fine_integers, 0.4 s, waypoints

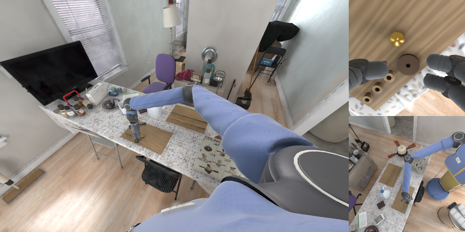R 811 20 824, 7 2 -100, -98 16 -6, 48, tips 0 -36 159, 15 35 160, -15 34 160. Base. Head -23 46. Camera 134 -35 1698, 64 -27 -72, -39 -92 0
81110,2020,82398,-19926,23466,-461,4778,0,-3581,15856,1517,3452,15988,-1517,3442,16009,0,0,0,-3995,7987

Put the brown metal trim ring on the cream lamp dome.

82058,4987,80036,-20153,24159,88,4837,0,-3608,15932,1517,3506,15987,-1517,3468,16018,-4,-10,-5,-3972,7990
